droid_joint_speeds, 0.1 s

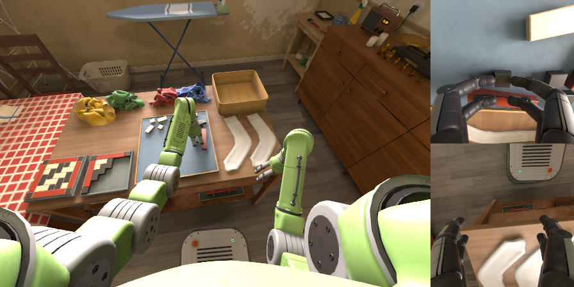R joints 18 -39 64 90 65 -154 -42, 359 -286 71, 0 0 -100, 0 100 0, 126, tips 18 -74 147, 18 74 147, -18 74 147, -18 -74 147. L joints -13 29 13 58 146 120 -19, 604 47 19, 3 -14 -99, 99 14 1, 22, tips 18 20 131, 18 -18 131, -18 -16 130, -18 16 130. Torso joints 688. Base. Camera 103 -6 741, 55 -4 -84, -8 -100 0

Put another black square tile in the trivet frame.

[0.00, 0.00, 0.00, 0.00, 0.00, 0.00, 0.00, 0.00, 0.000, 0.000, 0.000, 0.000, 0.000, 0.000, 0.000, 0.000, 0.000, 0.000, 0.000, 0.000, 0.00, 0.00, 0.00, 0.00, 0.00, 0.00, 0.00, 0.81, 0.000, 0.000, 0.000, 0.000, -0.011, 0.003, 0.000, 0.014, 0.000, 0.000, -0.014, 0.000, 0.000, 0.000, 0.000, 0.00]
